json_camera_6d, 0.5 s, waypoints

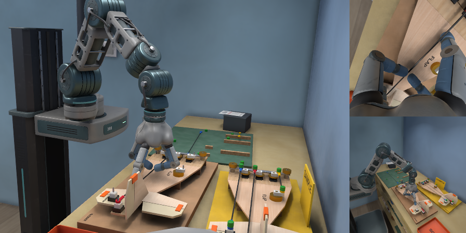R -61 164 981, -4 97 24, 89 14 -43, 5, tips 0 -12 128, 105 0 151, 0 12 128, -106 0 152. Base. Camera 1254, 4 -97 -24
{"arm": {"position": [-0.061, 0.164, 0.981], "rotation": [0.451, -0.196, 0.870, 0.891, 0.143, -0.430], "gripper": 0.005, "thumb": [0.000, -0.012, 0.128], "index": [0.105, 0.000, 0.151], "middle": [0.000, 0.012, 0.128], "ring": [-0.106, 0.000, 0.152]}, "base": [0.000, 0.000, 0.000]}

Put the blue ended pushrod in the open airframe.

{"arm": {"position": [-0.060, 0.146, 0.979], "rotation": [0.452, -0.198, 0.870, 0.891, 0.143, -0.430], "gripper": 0.013, "thumb": [0.000, -0.017, 0.128], "index": [0.123, 0.000, 0.138], "middle": [0.000, 0.017, 0.128], "ring": [-0.123, 0.000, 0.139]}, "base": [0.000, 0.000, 0.000]}
